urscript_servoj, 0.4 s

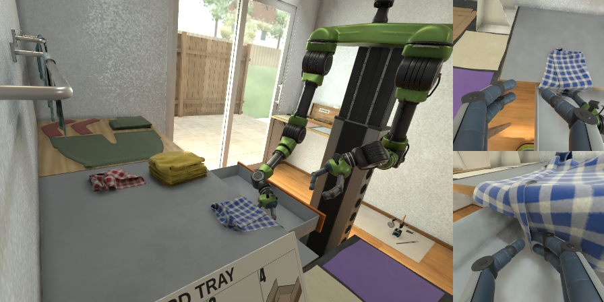R joints -10 5 54 85 -62 -10, 548 14 751, 75 52 -41, 57 -82 0, 10, tips 0 -14 145, 12 12 147, -12 14 147. L joints 7 -23 131 48 -73 65, 471 179 982, 74 0 -67, 0 -100 0, 40, tips 0 29 145, 12 -28 147, -12 -28 147. Torso joints 678. Base. Camera 1227 550 1382, -59 -72 -36, -80 59 12
servoj([-0.1726, 0.0909, 0.9392, 1.4789, -1.0814, -0.1791]) # right
rq_move(235) # right
set_thumb([0.000, -0.014, 0.145]) # right
set_index([0.012, 0.012, 0.147]) # right
set_middle([-0.012, 0.014, 0.147]) # right
servoj([0.1301, -0.3964, 2.2909, 0.8390, -1.2771, 1.1301]) # left
rq_move(175) # left
set_thumb([0.000, 0.029, 0.145]) # left
set_index([0.012, -0.028, 0.147]) # left
set_middle([-0.012, -0.028, 0.147]) # left
set_torso([0.678])
set_base([0.000, 0.000, 0.0000])

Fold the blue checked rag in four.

rq_move(255) # right
set_thumb([0.000, -0.006, 0.145]) # right
set_index([0.012, 0.003, 0.147]) # right
set_middle([-0.012, 0.005, 0.147]) # right
rq_move(174) # left
set_base([0.000, 0.000, -0.0001])
